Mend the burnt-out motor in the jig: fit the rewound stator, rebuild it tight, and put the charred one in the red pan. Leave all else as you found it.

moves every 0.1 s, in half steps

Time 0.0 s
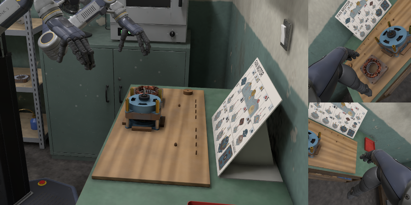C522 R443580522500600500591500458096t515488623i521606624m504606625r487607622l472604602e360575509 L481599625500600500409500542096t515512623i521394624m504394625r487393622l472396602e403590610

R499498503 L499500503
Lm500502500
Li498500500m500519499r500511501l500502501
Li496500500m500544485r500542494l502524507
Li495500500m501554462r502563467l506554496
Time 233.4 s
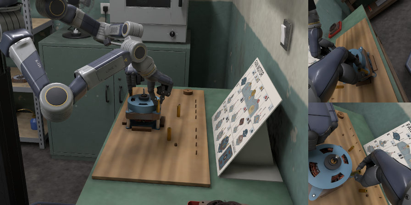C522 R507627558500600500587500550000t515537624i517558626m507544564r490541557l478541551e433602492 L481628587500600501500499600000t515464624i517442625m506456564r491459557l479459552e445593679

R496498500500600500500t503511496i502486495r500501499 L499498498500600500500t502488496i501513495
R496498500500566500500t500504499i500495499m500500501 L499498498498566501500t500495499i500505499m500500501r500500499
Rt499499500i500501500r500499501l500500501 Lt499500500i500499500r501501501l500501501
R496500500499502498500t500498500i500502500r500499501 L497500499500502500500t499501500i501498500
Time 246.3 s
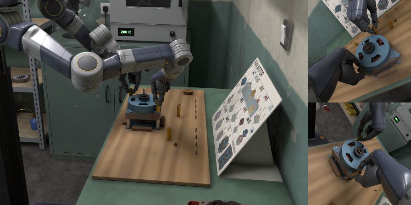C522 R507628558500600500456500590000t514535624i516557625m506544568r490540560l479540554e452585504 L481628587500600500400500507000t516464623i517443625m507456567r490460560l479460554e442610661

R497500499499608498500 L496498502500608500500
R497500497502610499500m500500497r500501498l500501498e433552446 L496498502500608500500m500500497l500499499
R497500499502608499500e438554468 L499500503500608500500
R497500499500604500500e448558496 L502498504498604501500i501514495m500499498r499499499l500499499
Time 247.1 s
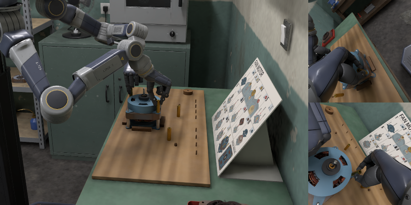C522 R507628558500600500594500533000t515537623i516559625m506545562r490542556l478541551e432606497 L480628587500600501518499598000t517463623i516444625m507455562r490458556l478459551e449592676

R497498499500546500500t500501500i500498500m500500501 L504496498498546501500t499499500i500502500r500501500l500500501
Rt500498500i500501500 L504498498t499501500i500499500l500501501
R496500500t500498500i500502500 L502498499499498498500t499502500i500498500
R497500499499482498500t500496500i500503499 L502498499499480498500t499503499i500497499
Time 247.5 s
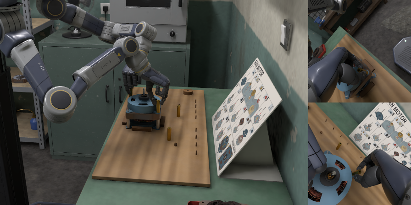C522 R507628558500600500599500514003t515535624i516561626m507545563r490542556l478541551e433607499 L481628587500600500537500593002t518466624i516442625m507455562r490459557l478459552e452591673

R497500499498440501500t500497500 L502500499500442500500
R497500499498410501500e499474461 L499500498502410499500t499501500
R500498500502402499500m500499500r500500501 L496498500500402500500
R499498498502404499500t500499500m500500502r500500502l501498503 L496498500499404498500t499499500
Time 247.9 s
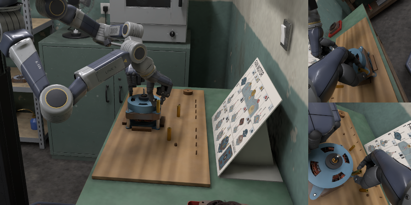C522 R507628558499600499575501566007t515532624i516563625m507545563r490542556l478541551e433602493 L481628587500600501480499598006t517468623i516440624m507455562r490459556l478459552e443595679

R500496500502402499500m500500502r501497503l500498505 L497498499500404500500t499500500i499498500m500501504r500500502l501500501
R500498500503400501500m500499507r500499505 L499498498500400500500i499498501m500501505l500500503
R500498500501398502500t500499500l500500503 L499500498499396498500t499502501m500500503r500500504l501501503
R498498501500392500500t500501500m500500508r500500506l501500504 L497500499499392498500t498501501m499500509r500501508l501502507e519538428
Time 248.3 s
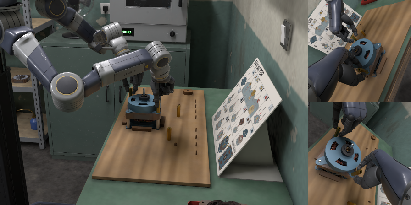C522 R507628558499600499519501598007t515531624i516563625m507543568r490540561l478539556e443593496 L481628587500600500425500566006t517468623i515437625m507456566r490459558l478459553e440604673

R497496503502392499500t500503501i500497501 L498498501502392499500t499498501i501505500
R499496503502398499500r500500503 L498498501502396499500t499496500
R498498501500430500500t500504500i500495500 L496500500502428499500t500499500i500501500m500500501e527510427
R496498500500470500500i500496499 L496502500503470501500t500494498i500505498m500500499l500500499
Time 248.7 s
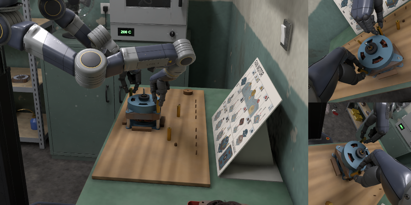C522 R507628559500600500446500584005t515533625i516561626m507544575r490540566l479539559e456581511 L481628587501600499400500495003t515467624i516441626m506456574r490460566l479461560e446609656

Rt501508497i501492497m500500497r500500498l500500498 Lt501488496i502512496m500500497r500500497l501500497
R497500499497504499500t502511496i502490496r500500497 L496500502502504499500m500500497
R498500501497538499500t502511496m500500497r500500497l501500497 L498500501502538499500t501489497i502511496m500500497r500500497l501499497
R497500499500580500500t502512497i502490497m500500497r500500497e454548428 L498500501501580502500m500500497r500500497l501500497e477484578
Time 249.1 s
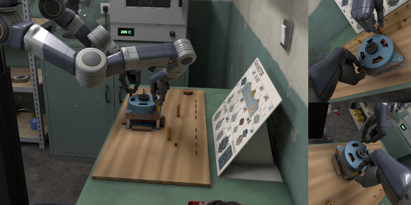C522 R507628558500600499450501586001t515535624i516557625m507544572r490540563l479539557e454583509 L481628587500600500400500500001t515465624i517443625m506456571r490460563l479461556e445609658

R497498497502604499500t501512496m500500497r500500497l501501498 L496498502501602502500t501487496i502512496m500500497l500500498
R497498497500610500500t502514496i501488496m500500497r500500497l500500498 L496500500500610500500t501485495i502513495m500500497r500500497l500500498e472464591
R497498499500606500500t503515495i502485494m500500497r500500497l500500498 L497500499500608500500i502515494m500500497l500499498
R497500499501602497500t504515495i503484494m500500497l500500498 L498500501498604501500t501485495m500500497r500499497l500499498
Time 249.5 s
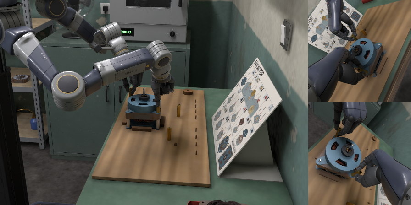C522 R507628558499600499526501596000t513536624i516558625m507544568r490540560l479540554e440595494 L481628587500600502430499571000t516464624i516443625m506456567r490460560l479460554e441601676

R497500499501600497500i503484494m500500497r500501497l500501498 L498500501498602501500m500500497l500499498
R497498499500600500500m500500497l500501498e470528496 L498498501498600501500m500500497r500499498
R496500500500602500500 L500498500498600501500
R497500499499604498500t506514495m500501498r500501499l500501499 L500498500498604501500t500486495m500499498r500499499l500499499
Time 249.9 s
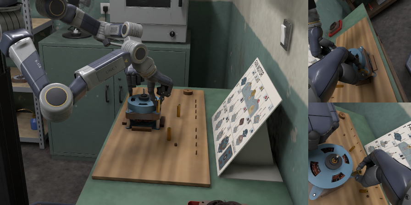C522 R507628558499600500586500551000t512536624i517558625m507544564r490541557l478541552e432603493 L481628587500600501498499600000t517464624i516443625m506456564r490459557l478459552e447591679

R497498497499588498500 L497498499498590501500
R497498497499548498500 L499498498498548501500
R498498496497516499500i501484494r499502499 L499498498498514501500t497488496i502513495r499499499
L497498499t495493498i501509497
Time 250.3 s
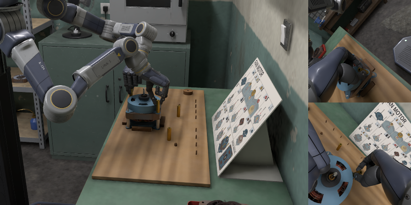C522 R507628559501600501599499513000t517538623i516557625m507545563r490542556l478542551e433606498 L481628587500600500538500592000t519464624i516442625m506455563r490458556l478458551e453589673

Lt495492497r500499499
R499498492498500501500t500507498i501491497 Lt497495498i501506498
R499498494498498501500t500501500i500498500r500499500 L497498499500498500500t501499500i500501500r500501500
R498498494498482501500t500499500i500501500e503490486 L497498499502486499500t502501500i500499500r500501500
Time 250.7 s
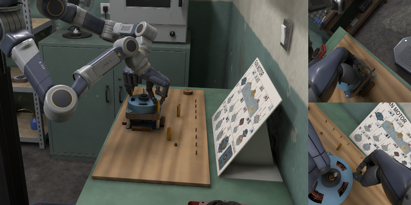C522 R507628559500600500599500513000t517537624i516558626m507545563r490543556l478542551e434605498 L481628587500600500538500593002t517465624i516441625m506455563r490458556l478458551e453589673

R498498494498450501500t500498500i500502500 L497498499502466499500t502502500i500498500
R498500494498424501500t500497499i500502499 L497500499500448500500t501502500e473510527
R498500496500412500500t500497500 L497500499500440500500
R499498498500410500500i500501500 L497498499500436500500t500501500i500499500
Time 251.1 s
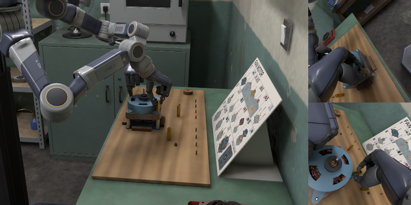C522 R507628559499600499581501559004t517534623i516561625m507545563r490542556l478542551e433602492 L481628587500600501503499600005t519467624i516439625m506455563r490458556l478458551e447591678

R501498497500408500500t500499500 L497498499499436498500
R502498499502408499500t500501500 L497498499499436498500
R500498500502408499500t499499501i500501500m500501503r500499502l500500502 L498498501500436500500t499501500m500500502r500501502l500501501
R497498499500410500500t499498501m500498506r500499506l500500503 L498500501498436501500t498501500i500499500m500503504r500501503l501502505
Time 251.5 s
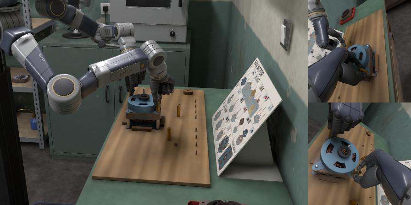C522 R507628558500600499524501597005t517533624i516562625m507545564r490542557l478542552e440594493 L481628587500600500456500590006t518468624i516439625m506455563r490459556l478459551e442595680

R497498499500410500500m500499506l500499503 L498500501500436500500t497501500i499498500m500500505r500501507l501502505e495522485
R498498501502424499500t498504500i500495500m499499508r500499507l501498507 L497498499500446500500t497496500i500505500m500500510r500501508l501501507
R498498501502458499500i500495500 L497498499500470500500i500505500m500500508r500500506
R497500499500486500500t499504500i500495500 Lt499496500i500506500
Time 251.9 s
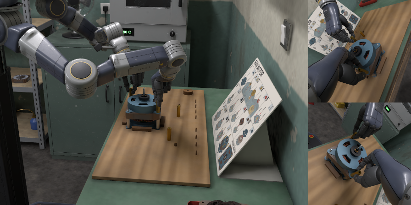C522 R507628558500600500472500596003t515534625i516559626m506544573r490540565l479539559e450587502 L481628587500600500426500567002t515466624i516441626m506456573r490460565l479461559e441600677

Rt500499500i501495500 Lt500499500i500502500
R498498501498502501500t500503499i500497499 Lt501493498i502508497m500500499r500500499l500500499
Rt501510497i501491497m500500499r500500499l500500498 Lt502487495i503514494m500500497r500500497l500500497
R497500499500510500500t501517494i502486494m500500497r500500497 L498500501500510500500t502484494i503517493
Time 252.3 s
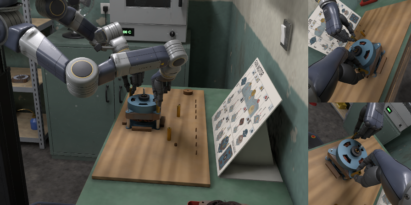C522 R507628558499600499471500596001t515534624i516557626m506544574r490540566l479539559e450586502 L481628587500600500426500567000t515465624i517442625m506457573r490460564l479461558e441600677

R497500499501536497500t502518493i503484493l501500497e478516470 L497498499500536500500m500500497r500500497l501500497
R497498499499558498500t502518494m500500497r500500497 L496498500500558500500m500500497r500500497
R497498499500564500500m500500497r500500497l501501498 L496498500499564498500m500500497r500500497l501499498
R497498499502564499500m500500497r500500497l500500498 L497498499500564500500m500500497r500500497l500500498
